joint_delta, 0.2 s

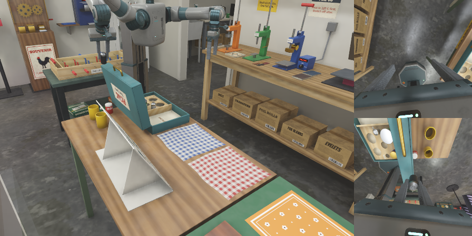R joints 20 129 -55 94 -48 90 9, 169 -700 1170, -35 28 -89, -64 -77 1, 31. L joints 95 4 -88 83 -86 93 -101, 595 -90 1092, 0 0 -100, 0 -100 0, 128. Torso joints 782. Base. Camera 1106 -1729 1526, -37 79 -48, 90 43 2

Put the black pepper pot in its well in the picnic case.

R488519550585530467586490 B500500500
